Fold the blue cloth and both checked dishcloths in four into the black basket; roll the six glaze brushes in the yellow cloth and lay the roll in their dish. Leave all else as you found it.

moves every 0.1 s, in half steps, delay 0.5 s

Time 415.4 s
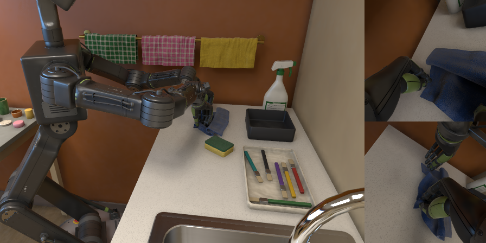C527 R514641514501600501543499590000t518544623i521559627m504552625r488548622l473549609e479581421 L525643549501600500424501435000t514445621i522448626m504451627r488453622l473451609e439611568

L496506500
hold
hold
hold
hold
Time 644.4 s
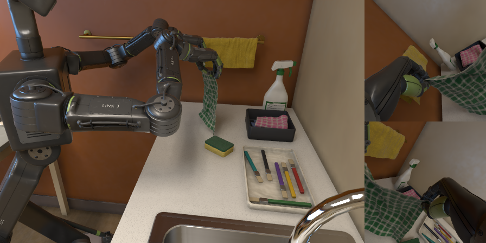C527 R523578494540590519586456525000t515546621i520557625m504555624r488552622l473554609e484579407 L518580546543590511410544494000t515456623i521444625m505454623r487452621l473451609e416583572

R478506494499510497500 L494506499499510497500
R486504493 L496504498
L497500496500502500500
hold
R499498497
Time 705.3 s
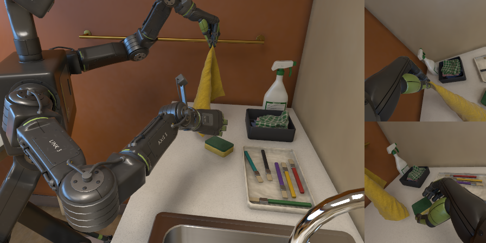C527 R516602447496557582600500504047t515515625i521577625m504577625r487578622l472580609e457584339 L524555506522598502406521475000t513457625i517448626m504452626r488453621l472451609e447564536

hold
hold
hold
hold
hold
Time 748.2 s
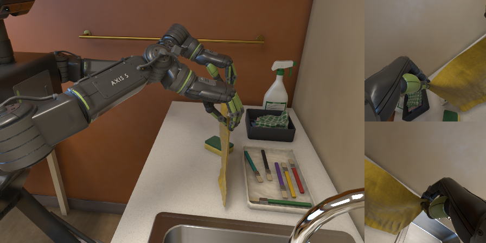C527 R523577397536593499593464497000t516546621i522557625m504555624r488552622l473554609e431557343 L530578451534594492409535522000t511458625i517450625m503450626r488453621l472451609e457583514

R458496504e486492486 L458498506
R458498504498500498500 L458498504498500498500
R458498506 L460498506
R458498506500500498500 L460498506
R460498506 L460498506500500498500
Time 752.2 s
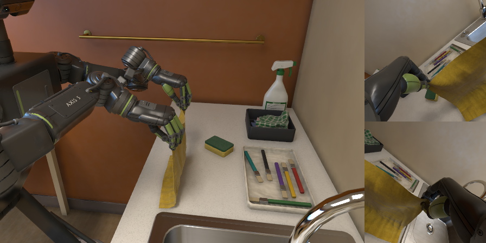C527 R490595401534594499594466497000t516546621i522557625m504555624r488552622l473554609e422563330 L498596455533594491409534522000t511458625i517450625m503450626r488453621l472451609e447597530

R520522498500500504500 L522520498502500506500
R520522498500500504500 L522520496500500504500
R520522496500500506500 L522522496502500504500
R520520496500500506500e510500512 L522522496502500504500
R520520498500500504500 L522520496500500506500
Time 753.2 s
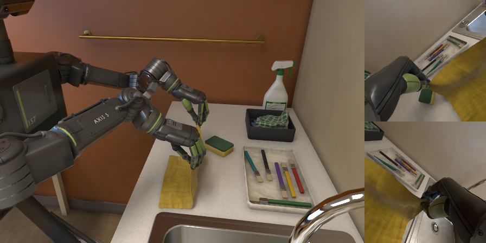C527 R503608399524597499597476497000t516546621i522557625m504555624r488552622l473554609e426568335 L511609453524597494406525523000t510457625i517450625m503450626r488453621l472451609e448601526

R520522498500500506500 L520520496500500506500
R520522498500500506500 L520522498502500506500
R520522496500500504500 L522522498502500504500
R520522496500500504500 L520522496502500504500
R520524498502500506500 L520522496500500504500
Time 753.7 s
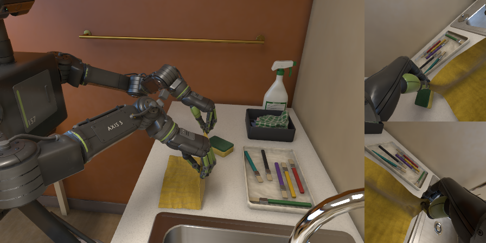C527 R510615399519598499598481497000t516546621i522557625m504555624r488552622l473554609e429571338 L518616452519598495405519524000t510457625i517450625m503450626r488453621l472451609e449602522

R520524498500500506500 L522520496500500506500
R520522498500500504500 L522522496502500506500
R520522496500500504500 L522522498502500504500
R518522496500500504500 L520522496502500504500
R518522498500500506500 L520520496502500504500
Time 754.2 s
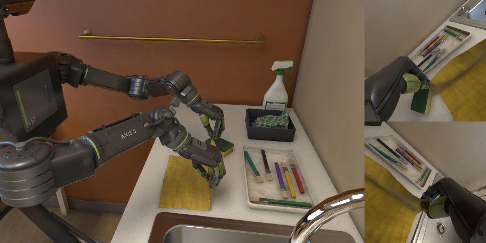C527 R516622398514599499599486497000t516547621i522557625m504555624r488552622l473554609e432574342 L524623451514599497404514524000t510457625i517450625m503450627r488453621l472451609e450602518

R518522498500500506500 L518522496500500506500
R518522498500500504500 L520524498500500506500
R518522498500500504500 L520524498502498504500
R518520496500502506500 L518522496502500504500
R518520498500500506500 L518522496502500506500
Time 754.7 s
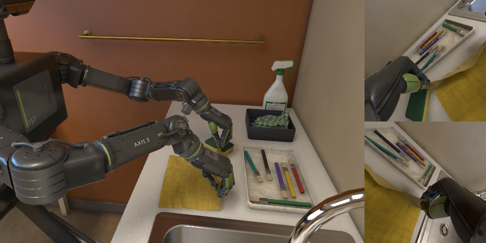C527 R522629397508600499600492498000t516547621i522557625m504555624r488552622l473554609e435577347 L530630451508600498403509524000t510457625i517450625m503450627r488453621l472451609e452602512

R516518498500500504500 L518522498
R508510498500500502500e508502520 L510512498500500502500
L500502500
hold
hold
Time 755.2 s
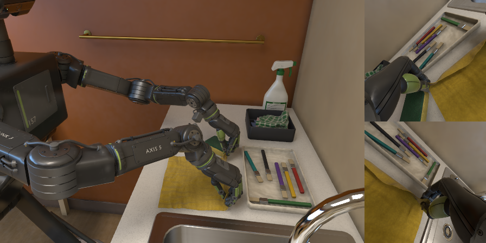C527 R528636396502600500600498497000t516547621i522557625m504555624r488552622l473554609e438580353 L536637450503600499403503524000t510457625i517450625m503450627r488453621l472451609e454602506

hold
hold
hold
hold
Lt507473489l500499500
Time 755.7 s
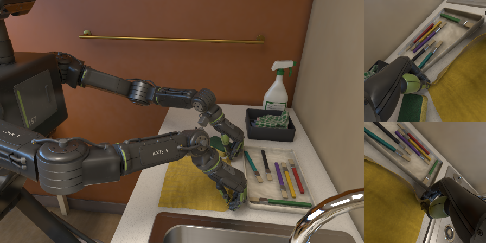C527 R530638396500600500600500497000t516547621i522557625m504555624r488552622l473554609e439581357 L539640449500600499403501524000t510457625i517450625m503450627r488453621l472451609e455601502

Rt500503498i499494498m500501500r500504500l499504500 Lt506484494i503508497m501503497r500495501l499495500
Rt499491502i499502500m500506501r500508500l500506500 Lt505504499i503496500m500494498r499486501l498487501
Rt499483503i499507500m500509501r500508499l500510500 Lt504512499i502491499m501489498r500484500l499485501
Rt500483503i499508500m500508501r500509500 Lt504514499i501483501m501487499r500488500l500490500
Ri500505501l500507500 Lt503513499i501482500r501494499l501495499
Rt500496501 Lt501505500i501491500m500496501l501496499
Rl500502500 Lt500501500i500499499r500499500
hold
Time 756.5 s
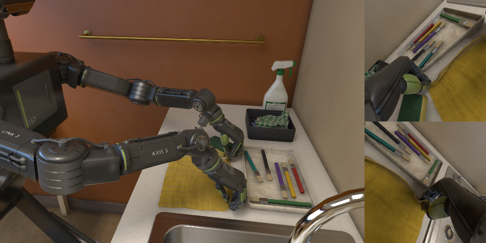C527 R530638396500600500600500497000t515545621i521558625m504557624r488556622l472558609e439581357 L539640449500600499403501524000t512458625i520451625m503447626r487447622l471446610e454601502

Lt499499500i500501500
hold
hold
hold
hold
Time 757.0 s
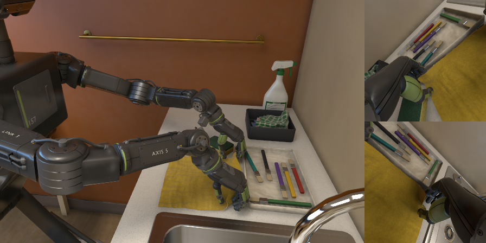C527 R530638396500600500600500497021t515528625i521565626m504565625r488565622l473567609e439581357 L539640449500600499403501524022t516472624i521434625m504435626r488435622l472433609e454601502

R502478500t500495500i500505500m500505501r500505500l500505500 L502478498502500500500t500505500i500495500m500495499r500495500l500495500
R506456500502502500500 L504456498
R502448496502504500500m500504500r500504500 L496446498500502496500m500496500e508474504
R494450492500504500500 L486448502498502492500i500499500
R488454488500506500500 L480448504498504490500
R486460484500506500500 L476452504498504490500t500505500i500495500m500495500r500494500l500495500
R486468482500508500500 L472458504496506490500
R486476480500510500500 L470466506496506492500l500496500
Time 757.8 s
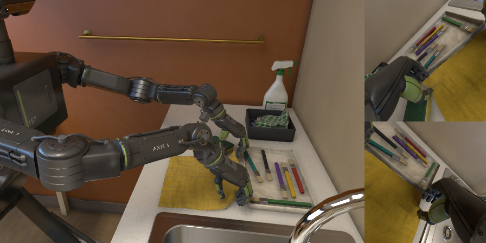C527 R531633396500600501600500496030t515524625i521569626m504569626r487569622l473572609e440579357 L540634449501600500403501524030t515476624i521430625m504431625r487430622l472428609e455598501

R486478482500510500500 L470468506496506492500
R486480480498510502500 L466468506496506492500
R484482478498508500500 L462468508496506492500
R484482476500508500500e490484484 L460470510498506490500
R482484474500510500500e492486484 L456474512498508490500e486504538
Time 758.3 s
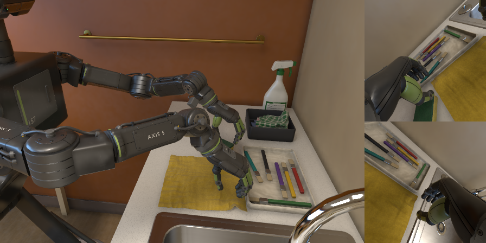C527 R529623392500600501599500490031t515524625i521570626m504570625r487570622l473572609e438574353 L534622450510599497405511528039t515480624i521426625m504426625r487425622l472423609e455597510

R482484476500510500500 L454476512496508492500e482500542
R482484474500510500500 L452474512496506492500e480502540
R482490472500510500500 L448480514496506492500
R480492468500510500500 L446482516496508492500
R480490468500510500500 L442484516496508492500
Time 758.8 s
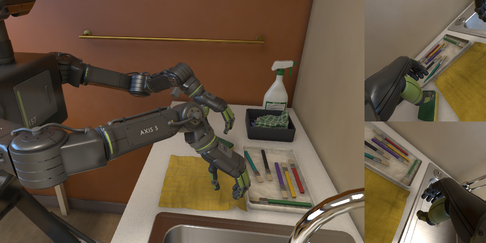C527 R525618385500600500598500481031t515524625i521570626m504570625r487570622l473572609e436570348 L525614451519598494408520533041t515481624i521425625m504425625r487424622l472423609e451599519

R480492468500510500500 L438488516496506490500
R480494470500510500500 L442492516498506492500
R486496480 L464496510498504496500
L488498502
hold
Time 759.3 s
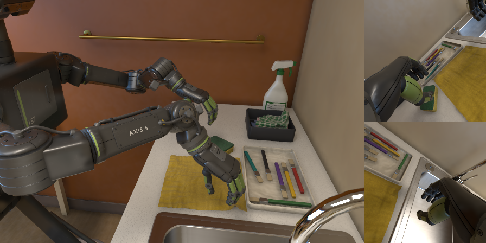C527 R521615378500600500596500471031t515524625i521570626m504570625r487570622l473572609e432568342 L512609455526596488412529538041t515481624i521425625m504425625r487424622l472423609e445600531

hold
hold
hold
B502501504
B507502515
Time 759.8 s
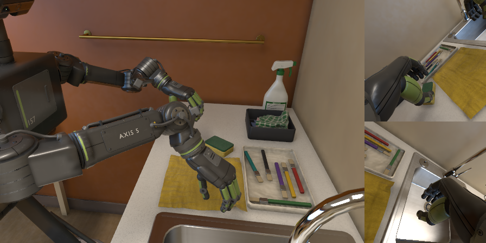C527 R518614372500600500594500466031t515524625i521570626m504570625r487570622l473572609e429568338 L502607458531594485415534541041t515481624i521425625m504425625r487424622l472423609e439602539

B514505530
B520508544
L504502504500500500500 B525510556
B529512564
B531513568
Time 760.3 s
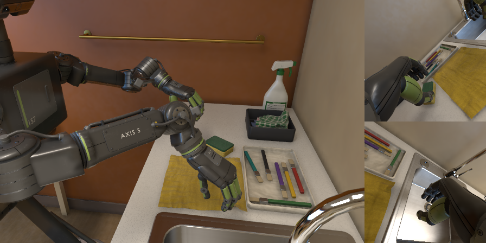C527 R518614374500600500594500467031t515524625i521570626m504570625r487570622l473572609e430568338 L502607459531594486415534540041t515481624i521425625m504425625r487424622l472423609e439602539

B531513568
B529512566
B525510558
B521508547
B515506532
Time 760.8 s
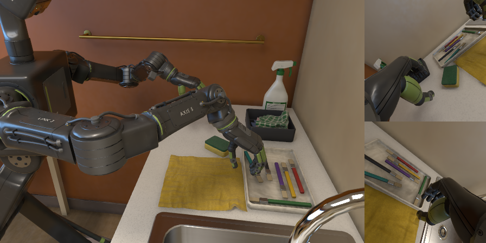C527 R543615410500600500599500487031t515524625i521570626m504570625r487570622l473572609e459568356 L510607490533594492409534522041t515481624i521425625m504425625r487424622l472423609e433602554

B508503517
hold
hold
hold
hold
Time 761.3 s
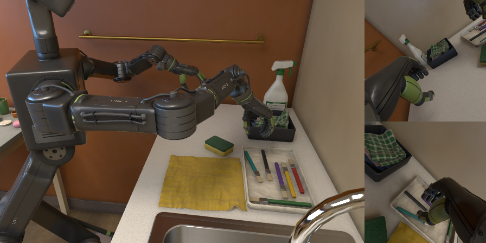C527 R560615455500600500600500509031t515524625i521570626m504570625r487570622l473572609e492568384 L510607526534594499406534502041t515481624i521425625m504425625r487424622l472423609e420602572

hold
L501500503
hold
hold
hold
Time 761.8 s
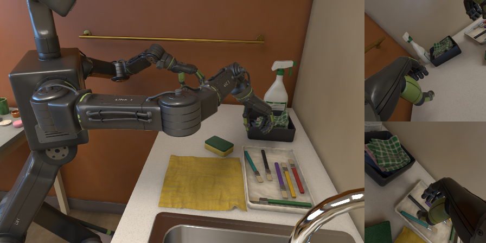C527 R560614457500600500599500510031t515524625i521570626m504570625r487570622l473572609e495568388 L509607528534594500406534500041t515481624i521425625m504425625r487424622l472423609e418602575

hold
R507512486500506500500t500505499i500497499r500497500l500497500
R517526475500510500500t501511498i500493499m500498500
R519532469500512500500t500504499i500497499m500499500
R517532468500512500500t501509498i500495499m500497499r500499500
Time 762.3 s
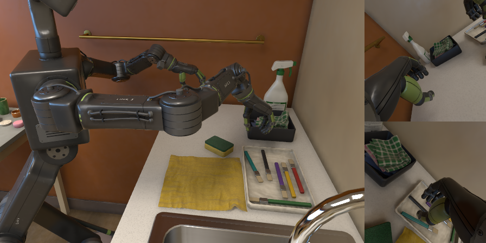C527 R560615458500600500599500510031t515524625i521570626m504570625r487570622l473572609e495568389 L510607528534594500406534500041t515481624i521425625m504425625r487424622l472423609e418602575

R516530468500512500500t500499500i500499500m500499500
R512532470500512500500t500506499i500496500m500498500
R511534472501512498500t499494502i500503501
R511534472501512498500
R510536474500512500500
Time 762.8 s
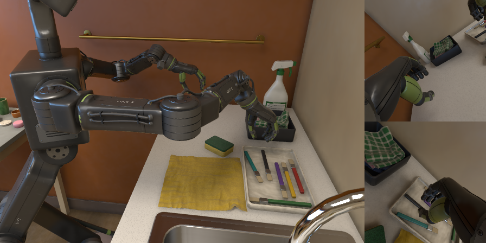C527 R564620453500600500600500503021t515531623i521565625m504569625r488567622l473570609e495570388 L510607528534594500406534500041t515481624i521425625m504425625r487424622l472423609e418602575

R508534475498512499500
R502520486
R500504496500502500500
hold
hold
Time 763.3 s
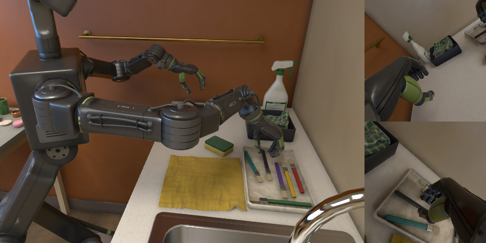C527 R568629446500600500600500493021t515530624i521565625m504567625r488567622l473569609e495575386 L510607528534594500406534500041t515481624i521425625m504425625r487424622l472423609e418602575

R498504499
R498514499e500502504
R498518499
R500514500
R497508501
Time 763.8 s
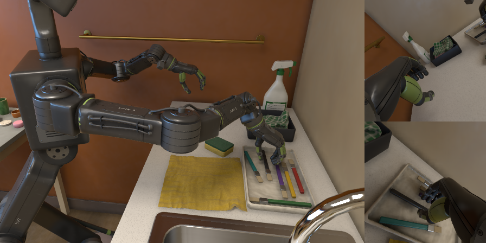C527 R569634443500600500599500487023t515528625i521566625m504567625r488567622l473569609e495578386 L510607528534594500406534500041t515481624i521425625m504425625r487424622l472423609e418602575

hold
hold
hold
R499498497
R501502498
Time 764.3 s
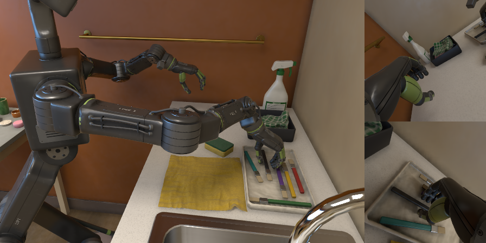C527 R569638443500600500599500487023t515528625i521566625m504567625r488567622l473569609e495579387 L510607528534594500406534500041t515481624i521425625m504425625r487424622l472423609e418602575

R499504497
R498504499
R498498499
Rm500501501
hold
hold
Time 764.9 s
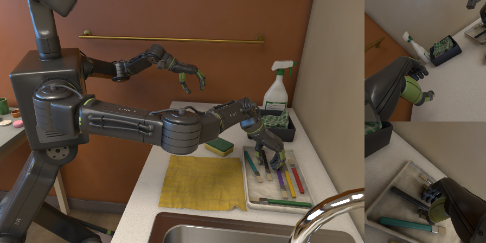C527 R570639442500600500599500487023t515528625i521566625m504566625r488567622l473569609e495579387 L510607528534594500406534500041t515481624i521425625m504425625r487424622l472423609e418602575

hold
Rm501501501
R496498500
R493496501
R491496500
hold
Rm499500499
hold
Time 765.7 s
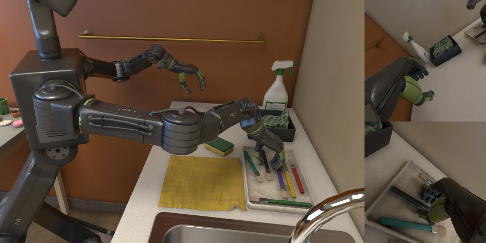C527 R570639442500600500599500487023t515528625i521566625m504566626r488567622l473569609e495579387 L510607528534594500406534500041t515481624i521425625m504425625r487424622l472423609e418602575

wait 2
R498502499
R498504499
R497504501
R497504501
R498498499
hold
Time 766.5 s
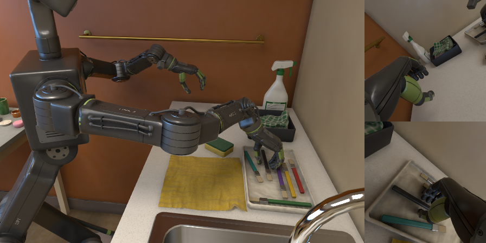C527 R569639443500600500599500487023t515528625i521566625m504566625r488567622l473569609e495579386 L510607528534594500406534500041t515481624i521425625m504425625r487424622l472423609e418602575

R498498499
hold
Ri500501500
hold
Rt501504500i500496500m500497500r500496500l500497500
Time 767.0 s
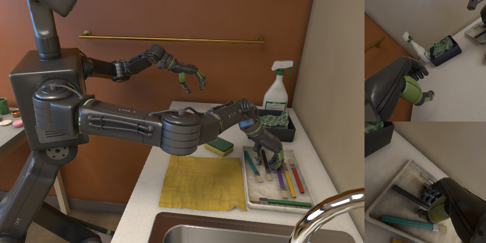C527 R569639443500600500599500487023t515528625i521566625m504566625r488567622l473569609e495580387 L510607528534594500406534500041t515481624i521425625m504425625r487424622l472423609e418602575

R498498499501500503500m500496500r500495500l500495500
R501498498501500507500t500506500i500495500m500495500r500495500l500495500
R503498499501500507500t500505500i500494500m500495500r500495500l500495500
R503498499502500505500t500505500i500495500m500495500r500495500l500495500
Rt500505500i500494500m500495500r500495500l500495500
Rt500501499i500499499m500495500r500495500l500495500
Rt500505498i500498499m501500500r500499500l500494500
Rt501510497i500496498m501500499r500499499
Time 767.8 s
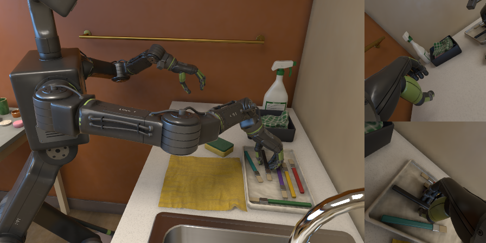C527 R569639443497600500599503487015t515532625i521562625m504563625r488562622l473565609e495579387 L510607528534594500406534500041t515481624i521425625m504425625r487424622l472423609e418602575

Rt501515496i500493498m500499499r500499499
Rt501513496m500498499
Rm500497499
R498492499
R498482499499500502500i499492497
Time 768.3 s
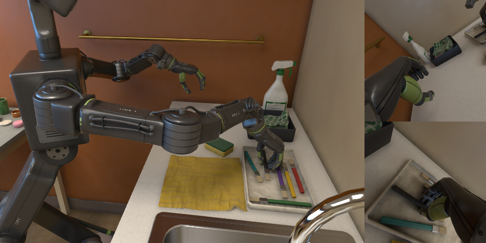C527 R569639443495600501599505487009t515533625i521558625m504557626r487556622l473557609e495580388 L510607528534594500406534500041t515481624i521425625m504425625r487424622l472423609e418602575

R498476499t500511496m500497498
R498476499
R496476498
R494478499
R492478498
